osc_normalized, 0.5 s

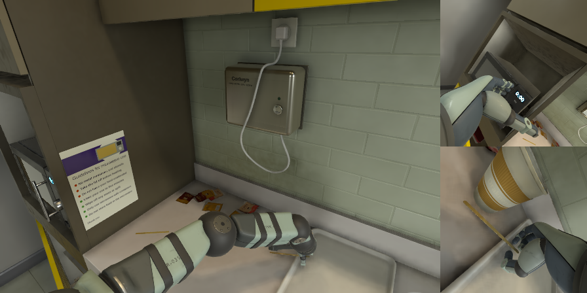R 235 -821 11, -11 -10 -99, 66 -75 0, 9, tips 14 24 91, 14 55 92, 6 36 62, -9 34 56. L 564 93 347, -1 -100 -1, -100 1 4, 81, tips 13 10 103, 18 -89 104, 3 -89 105, -11 -90 102. Camera -195 -344 707, 83 -37 -43, -42 -90 -4

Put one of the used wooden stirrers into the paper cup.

[0.000, 0.000, 0.000, 0.000, 0.000, 0.000, 1.00, 0.006, 0.032, 0.000, 0.009, -0.054, 0.001, 0.000, 0.000, 0.000, 0.000, 0.000, 0.000, 0.000, 0.000, 0.000, 0.000, 0.000, 0.000, -1.00, 0.000, 0.000, 0.000, 0.000, 0.000, 0.000, 0.000, 0.000, 0.000, 0.000, 0.000, 0.000]
